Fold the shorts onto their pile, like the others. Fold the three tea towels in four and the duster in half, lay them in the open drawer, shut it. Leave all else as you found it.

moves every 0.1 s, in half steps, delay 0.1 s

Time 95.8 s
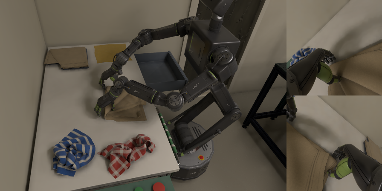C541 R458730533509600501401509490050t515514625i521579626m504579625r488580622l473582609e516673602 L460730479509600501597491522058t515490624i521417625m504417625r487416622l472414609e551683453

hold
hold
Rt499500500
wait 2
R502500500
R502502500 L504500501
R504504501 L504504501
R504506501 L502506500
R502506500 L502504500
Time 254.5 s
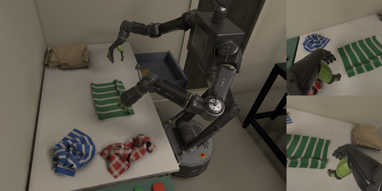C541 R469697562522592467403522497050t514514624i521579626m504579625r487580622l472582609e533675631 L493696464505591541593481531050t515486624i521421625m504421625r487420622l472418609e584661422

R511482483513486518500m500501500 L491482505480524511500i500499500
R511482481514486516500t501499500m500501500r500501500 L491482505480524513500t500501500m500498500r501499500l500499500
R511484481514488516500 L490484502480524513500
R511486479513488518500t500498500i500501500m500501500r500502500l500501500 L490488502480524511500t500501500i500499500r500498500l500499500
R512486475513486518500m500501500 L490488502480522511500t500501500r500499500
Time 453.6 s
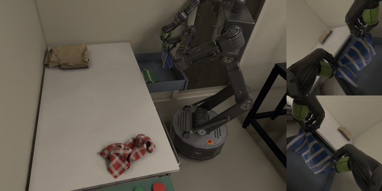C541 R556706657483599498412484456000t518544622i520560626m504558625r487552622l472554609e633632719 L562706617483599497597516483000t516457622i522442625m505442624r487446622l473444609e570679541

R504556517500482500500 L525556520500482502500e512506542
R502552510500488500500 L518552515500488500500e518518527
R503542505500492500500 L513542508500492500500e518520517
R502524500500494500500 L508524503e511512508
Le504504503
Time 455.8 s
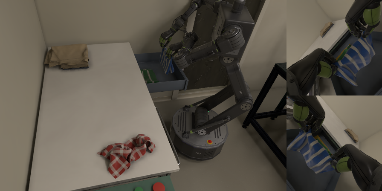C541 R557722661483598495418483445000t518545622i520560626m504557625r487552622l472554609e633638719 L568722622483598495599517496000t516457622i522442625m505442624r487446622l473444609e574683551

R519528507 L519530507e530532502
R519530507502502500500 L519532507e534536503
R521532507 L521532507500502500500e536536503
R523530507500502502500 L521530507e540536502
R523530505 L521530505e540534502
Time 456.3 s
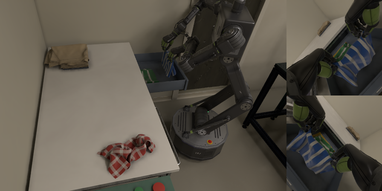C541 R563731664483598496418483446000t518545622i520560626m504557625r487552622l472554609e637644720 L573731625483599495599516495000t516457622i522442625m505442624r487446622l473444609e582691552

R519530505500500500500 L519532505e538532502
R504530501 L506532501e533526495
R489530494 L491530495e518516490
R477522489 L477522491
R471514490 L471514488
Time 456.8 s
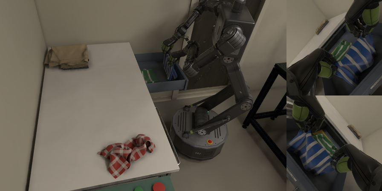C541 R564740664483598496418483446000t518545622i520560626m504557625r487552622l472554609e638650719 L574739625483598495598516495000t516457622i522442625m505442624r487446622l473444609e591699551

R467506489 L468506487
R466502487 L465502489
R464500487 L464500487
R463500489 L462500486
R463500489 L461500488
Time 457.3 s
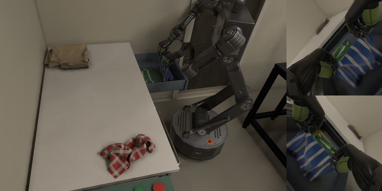C541 R554742662483598496418483446000t518545622i520560626m504557625r487552622l472554609e629653716 L564741622483598495599516495000t516457622i522442625m505442624r487446622l473444609e588698546

R465500489 L466502487
R466500487500500502500 L466502487e485488490
R466500487 L466500487500500502500e483486491
R466500487500500502500 L464500487
R467500489 L465502489500500502500
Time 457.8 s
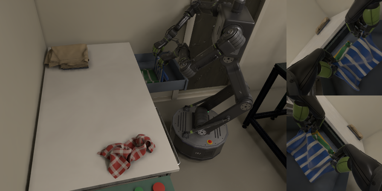C541 R544743659482598495418482446000t518545622i520560626m504557625r487552622l472554609e620654712 L554743619483598495598517495000t516457622i522442625m505442624r487446622l473444609e584695543

R473500490500500502500 L473500490
R481498493 L483498491
R491498495 L491498495
hold
hold
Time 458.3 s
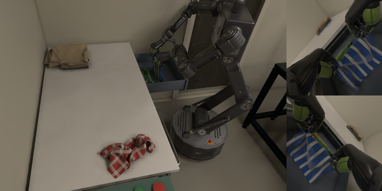C541 R538743657481598495418481446000t518545622i520560626m504557625r487552622l472554609e615655709 L548743618482598495598518495000t516457622i522442625m505442624r487446622l473444609e582694541

hold
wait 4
R496502497 L495502495500500502500
R489506494500500502500 L489506494
R479512491499500504500 L481512491499500504500
R473516490 L473516490
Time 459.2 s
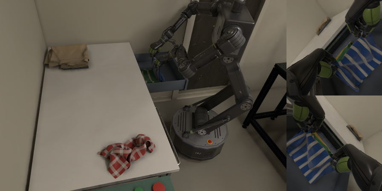C541 R536744656480598495418481446000t518545622i520560626m504557625r487552622l472554609e613657707 L546744617481598495598519495000t516457622i522442625m505442624r487446622l473444609e582694541

R473518490501500504500 L471520490499500504500
R473518490499500506500 L473520490499500506500
R473520490 L475520490
R473520490499500504500 L475520490499500504500
R473520490499500506500 L473520490499500506500
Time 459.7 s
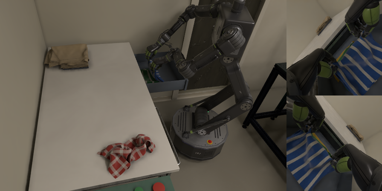C541 R528750654477597494419478446000t518545622i520560626m504557625r487552622l472554609e609663702 L539750615478597494597522494000t516457622i522442625m505442624r487446622l473444609e582694540

R475522490 L475520490e495494505
R475520490499500504500 L475522490499500504500
R475520490499500506500 L475522490499500504500
R475522492 L475522490499500504500
R477524491499500504500 L475522490499500506500
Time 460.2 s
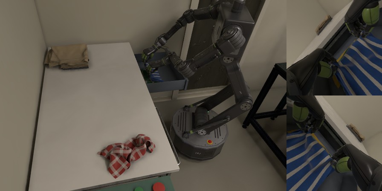C541 R521756652473596493420474446000t518545622i520560626m504557625r487552622l472554609e605670695 L531757613474596493596526494000t516457622i522442625m505442624r487446622l473444609e582693542

R477522491499500506500 L477524491499500506500
R477524491499500506500 L479524493499500506500
R477524493499500506500 L479524493499500506500
R479524493499500506500 L479524491499502506500
R483518493499500506500 L485520492
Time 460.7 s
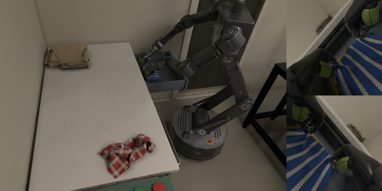C541 R514764650470595492421470447000t518545622i520560626m504558625r487552622l472554609e602677685 L524764611469595492595530494000t516457622i522442625m505442624r487446622l473444609e583694545

R489512494 L491514495499500504500
R494504497 L495506495
R500500498502502502500
R502498498 L500496498
hold
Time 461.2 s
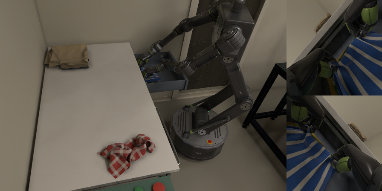C541 R511767649467594492422468447000t518545622i520560626m504558625r487552622l472554609e600681679 L521768610467594491594533493000t516457622i522442625m505442624r487446622l473444609e584694548

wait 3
Rt499511496i500488496m501494498
Rt499510496i500489496m501495498 L500496498
R500494498498498500500t498505498i500492497m500497498r500502500l500502500 Lt501491497i499508497m500503499r500499500l499499500
Rt497494501i500498499m500502499r500508500l499507500 L498494498t499504501i499499499m500497500r500493500l499493500
R498494498t497486503i500504500m500506500r500512500l500509500 L498494498t499513503i499494501m499494501r500490500l500493500
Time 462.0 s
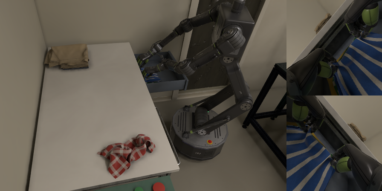C541 R511767649467594491422467447000t518544622i521560626m504558626r487552622l472555609e600681679 L521767610467594491594533493000t516457622i522442625m505442625r487446622l473444609e584694548

Rt497486502l500508500 L498494498t499515503i500493501m499494501r500491500l500491500
R501494496t498484501i500510500m500509500r500510500l501509500 Lt499517502i500490501m500492501r500491500l500491500
R501494496t500493500i500504500m500504500r500504500 L500496498t500507500i500495500m500496500r500495500l500494500
R500494498t500493500i500506500m500506500r500506500l501508500 L500496498t500506500i500494500m500494500r500494500l500493500
R500496498r500504500 L498496498i500497500
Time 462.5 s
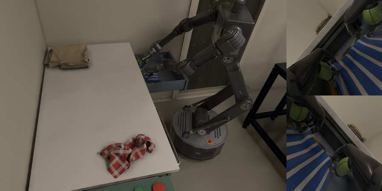C541 R510766649467594491422467447026t515526624i521567625m504567625r487567622l472568609e599680679 L520766610467594491594533493026t515474624i521433626m504433625r487432621l472431609e584694547

R500496498l500504500
hold
hold
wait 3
R504478499t500498500i500502500m500502500r500502500l500502500 L504480499t500502500i500498500m500499500r500498500l500498500
R506458499500500498500t500497500i500504500m500504500r500503500l500503500 L508460499500500498500t500503500i500496500m500497500r500496500l500496500e483490479
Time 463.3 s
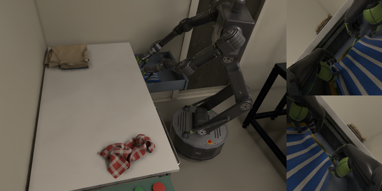C541 R510766649467594491422467447032t515523624i521570626m504570625r487571622l473573609e599680679 L520766610467594491594533493032t515477625i521430626m504429626r487429622l472427609e584694547

R512438502i500503500r500503500l500503500 L512438500t500503500l500497500e476484472
R520428503500502498500t500497500i500503500m500503500r500503500l500503500 L516426500500498498500t500503500i500497500m500497500l500497500e478484469
R528422504501502496500 L525422498503498496500l500499500e482486469
R534420505501502496500t501498500m500502500r500502500l500502500 L533422495t500502500i500499500m500498500r500499500l500498500e484488469
R534422505501502496500i500501500m500501500 L535422493501498496500l500499500e487488476
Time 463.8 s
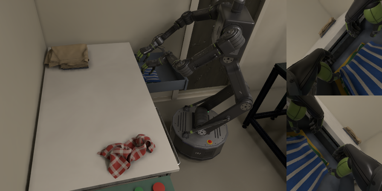C541 R513750650468594491421469448040t514520624i521574626m504574625r487575622l472577609e603669693 L524750610469595492595531494039t515480625i521425626m504426626r487425622l472423609e579691539

R532426501501500494500t500499500m500501500 L535424493501496496500i500499500r500498500l500499500e487486482
R528422500501502494500t500499500 L532422489503496494500t500501500
R527424498501502492500t500499500i500501500r500501500l500501500 L529424484503494494500l500499500
R525424496501502492500 L529424480503492494500
R521426493501504492500e498422512 L530428478503492492500
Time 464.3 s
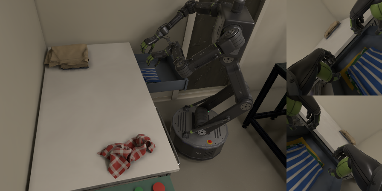C541 R522727651473596493418473449042t515518624i521576626m504576625r487576622l472578609e607647706 L534727607473596493596527499042t515482624i521424626m504424626r487423622l472422609e575687532

R519442493e493436503 L523440479503494494500
R513458494501502496500e496450501 L517456482503496496500
R507478495e494476497 L510478489
R503490496500500498500e496492497
hold
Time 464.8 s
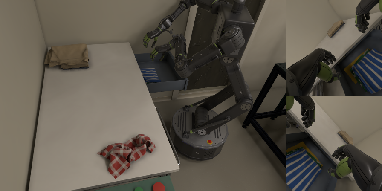C541 R525716650477597494416477451043t515518624i521576626m504576625r487577622l472579609e607637707 L539716603477597494597523503042t515482624i521424626m504424626r487423622l472421609e574685530

hold
hold
hold
hold
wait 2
R504488488500504498500 L496488485500504498500
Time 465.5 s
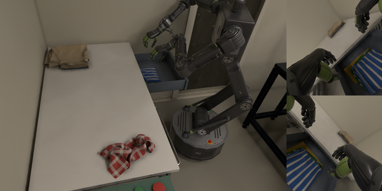C541 R525716649477597494416477451043t515518624i521576626m504576625r487577622l472579609e607636707 L539716603477597494597523503042t515482624i521424626m504424626r487423622l472421609e574685530

R505476479500508498500 L488476470500508498500
R507464469501514496500 L481464453501510496500
R510456463501520494500i500499500r500499500l500499500 L476456442501514494500r500501500l500501500e486468431
R510452459501520494500 L475452438501516494500e489462426
R510454459501520494500 L475452438501516494500e497462427
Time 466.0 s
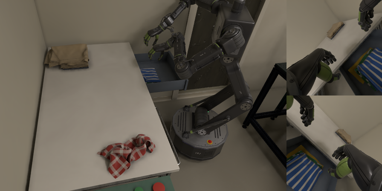C541 R527708643480598496410480462043t515518624i521576626m504576625r487576622l472578609e606635706 L534708593480598496598520493042t515482624i521424626m504424626r487424622l472422609e572680519

R508452459501520494500 L475452440501516494500e503460428
R510454461499520494500t500501500i500499500m500499500 L475454440501516494500t500499500i500501500m500501500e506460430
R510452461501520494500 L475452438501516494500e510460431
R510452459501520494500r500499500l500499500 L475452438501516494500r500501500l500501500e514458435
R510452459501520494500 L475452438501516494500
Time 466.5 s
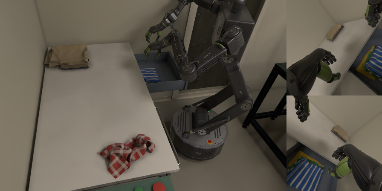C541 R529695632485599500403486480041t515519624i521574626m504575625r487576622l472578609e600629701 L527695576485599499597514478041t515481625i521425626m504425626r487424622l472422609e573669499

R510456463501520494500 L474454442501514494500
R508464471501516496500 L481464453501512496500
R507474479500512498500e483480477 L487472468500510498500
R503484490e490484484 L494484483
R502494498
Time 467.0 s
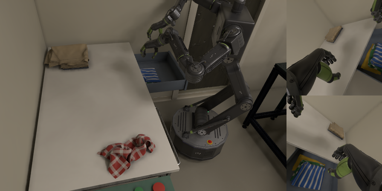C541 R531686624489599502401489495041t515519624i521574626m504575625r487575622l472577609e593623693 L521686564489599502594511467041t515481625i521425626m504425626r487425622l472423609e577660486

hold
hold
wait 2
R502498502 L504498503
R503500505 L504500503
L504500503
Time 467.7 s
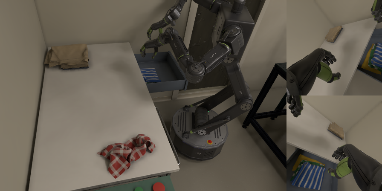C541 R531686624489599502401489495041t515519624i521574626m504575625r487575622l472577609e593622692 L521686564489599501594510467041t515481625i521425626m504425626r487425622l472423609e578660486

R502498502
hold
hold
B501502501
B503507504
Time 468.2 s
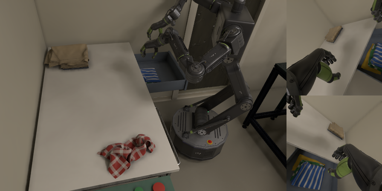C541 R531686624489599502401489495041t515519624i521574626m504575625r487575622l472577609e593622693 L521686564489599501594510467041t515481625i521425626m504425626r487425622l472423609e578660486

B505514508
B508521512
B511529515
B513536519
B515541523
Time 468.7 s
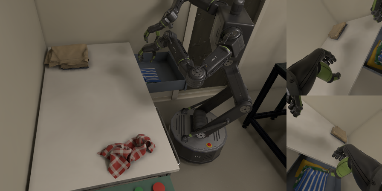C541 R524686609489599501401489491041t515519624i521574626m504575625r487575622l472577609e584622682 L516686548489599501595510471041t515481625i521425626m504425626r487425622l472423609e576660475

B517547526
B518552528
B520556530
B521559532
B521561534
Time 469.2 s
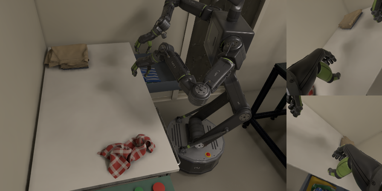C541 R508686569489599500403489480041t515519624i521574626m504575625r487575622l472577609e562622649 L508686508489599500598510481041t515481625i521425626m504425626r487425622l472423609e575660442

B522562534
B523564535
B522563534
B521562534
B521560533
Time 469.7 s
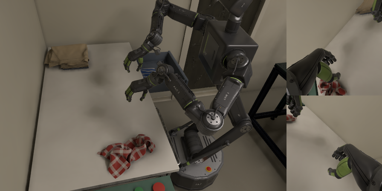C541 R495686517489599499406490467041t515519624i521574626m504575625r487575622l472577609e538622604 L502686456490599498599510494041t515481625i521425626m504425626r487425622l472423609e578660400

B520557531
B519554529
B517548527
B516543524
B514537520
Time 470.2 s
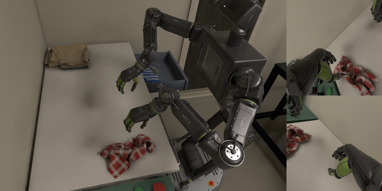C541 R490686471490599498410490457041t515519624i521574626m504575625r487575622l472577609e522622562 L504686411490599498599510506041t515481625i521425626m504425626r487425622l472423609e585660364

B511531517
B509524514
B507517509
B504510505
hold
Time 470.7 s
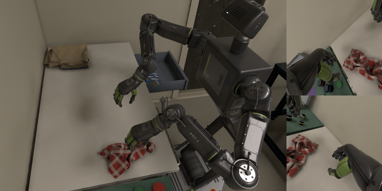C541 R489686449490599497413489452041t515519624i521574626m504575625r487575622l472577609e516622539 L506686391490599497599510511041t515481625i521425626m504425626r487425622l472423609e590660346

hold
hold
hold
hold
hold
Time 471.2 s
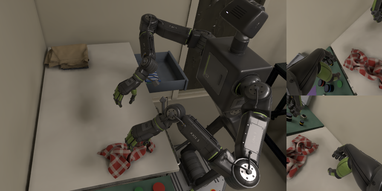C541 R489686450490599497413489452041t515519624i521574626m504575625r487575622l472577609e515622538 L506686391490599497599511511041t515481625i521425626m504425626r487425622l472423609e591660345

hold
hold
hold
R500498502t500501500m500499500 L490500499500492500500t500499500i500501500m500501500
R496498501t500501500i500499500r500499500l500499500 L479506495502484498500r500502500l500502500
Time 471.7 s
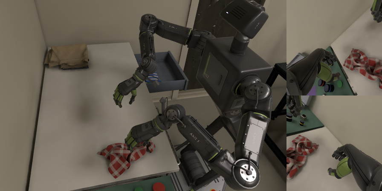C541 R489686449490599497413489452041t515519624i521574626m504575625r487575622l472577609e515622538 L506686390490599497599510512041t515481625i521425626m504425626r487425622l472423609e591660345

R490500501500498500500t500505500i500496500m500498500 L464516495503476496500t501494499i500504499m500502499
R486502502500496500500t500499500i500499500m500499500l500499500 L456526494503470496500t500499500i500501500m500501500r500502500l500503500
R479504505t500504500i500497500m500498500r500499500 L456536496503468496500t500494499i500504499m500502499
R477504507500498500500t499500500i500501500m500499500r500499500l500499500 L460542498503466496500t500499500i500501500m500502500r500502500l500502500
R475504506t500501500 L464548499503466496500t500494499i500503499
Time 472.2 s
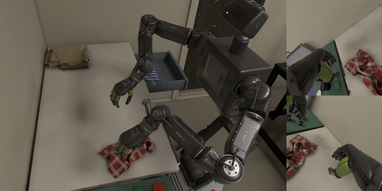C541 R484687450490599497414490451036t515521624i521572626m504573625r487574622l472576609e515623538 L495694388495600498593506537033t515477624i521429625m504428625r487427622l472426609e582664351

R471506506500496500500i500501500 L466554499502466498500t500502500i500499500m500499500
R465512507500494500500 L469562502500468498500t500494499i500503500m500501500
R462516511502492500500 L473568504503470496500t500503501i500498501m500499500
R466516511502492500500 L481562505502476498500t500496500i500501500m500502500e476520537
R475512508 L487548506500482498500t500504501i500499500m500501500
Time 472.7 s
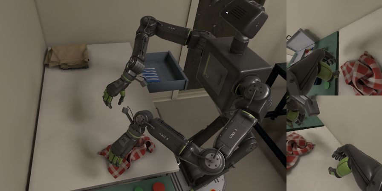C541 R475690452490600498416491446036t515522624i521572626m504572625r487573622l472575609e515625539 L486711389499600499577501564030t515474624i521430625m504428625r487429622l472427609e572671363

R489506504498498502500 L495522503
L502506502
R502496500 L502498498500500502500
hold
hold
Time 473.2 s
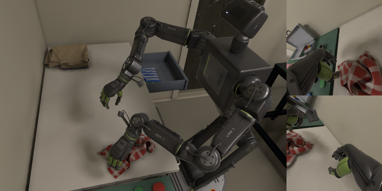C541 R472692453490599497417490445036t515522624i521572626m504572625r487573622l472575609e515627540 L485716389499600499573501568032t515477624i521430625m504430625r487429622l472427609e570673367

R502498500 L502506498
L503514494
L501524492
L501530490
L503534494
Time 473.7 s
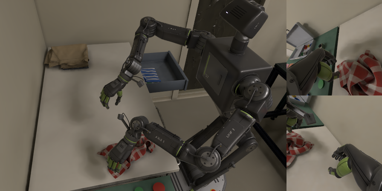C541 R472692452490599497417490445036t515522624i521572626m504572625r487573622l472575609e515627540 L485721388500600499573501568032t515477624i521430625m504430625r487429622l472427609e572675367

L502534498
L502536500
L502534500
L502528500
L502520500
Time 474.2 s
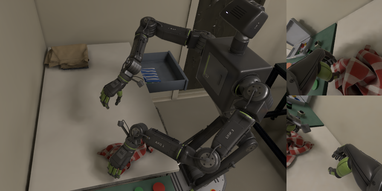C541 R472692452490599497417490445036t515522624i521572626m504572625r487573622l472575609e515627540 L485730387500600499573501568032t515477624i521430625m504430625r487429622l472427609e573678368

L502508500
hold
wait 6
L502500498
L502502500
L502504500
